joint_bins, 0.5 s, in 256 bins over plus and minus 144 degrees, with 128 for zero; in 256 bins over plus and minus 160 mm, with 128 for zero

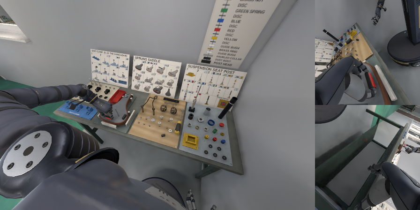R joints -50 12 -5 100 125 -31 135, 229 -164 702, 95 -2 -30, -5 97 -22, 96, tips 15 -12 123, 21 106 124, 4 106 125, -13 107 122, -28 104 102. L joints 98 99 -131 83 135 -67 -113, 290 536 864, 0 -3 -100, -22 97 -3, 28, tips 15 -17 124, 16 -75 125, 6 -45 63, -10 -43 56, -22 -42 51. Torso joints 739. Head 32 49. Camera 117 41 1448, 56 35 -75, 52 -85 0

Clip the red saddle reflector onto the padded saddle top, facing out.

128 128 128 128 128 129 128 255 128 128 128 128 128 128 128 128 128 128 128 128 128 128 128 120 125 131 126 134 131 123 35 128 128 128 128 128 128 128 128 128 128 128 128 128 128 128 127 128 128
